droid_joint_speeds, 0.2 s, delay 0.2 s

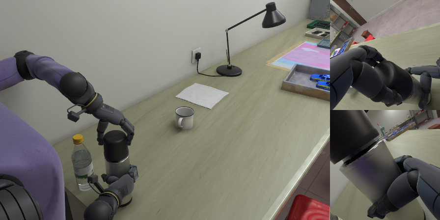R joints -1 14 -25 127 4 -36 83, 453 -61 113, 38 87 -32, 92 -40 0, 67, tips 17 -4 106, 26 79 107, 7 79 107. L joints 103 14 -85 110 65 -73 57, 450 -68 251, 0 0 -100, -73 68 0, 65, tips 18 0 106, 26 -80 107, 7 -80 107. Torso joints 270. Camera 38 -637 766, 64 57 -51, 67 -74 0

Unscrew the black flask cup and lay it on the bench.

[0.01, 0.00, 0.00, 0.02, 0.00, -0.03, 0.00, 0.36, 0.000, 0.000, 0.000, 0.000, 0.000, 0.000, 0.000, 0.000, 0.000, 0.21, -0.60, -0.15, -0.43, 0.25, -1.11, 1.86, 0.40, 0.000, 0.000, 0.000, 0.000, 0.000, 0.000, 0.000, 0.000, 0.000, -0.007]
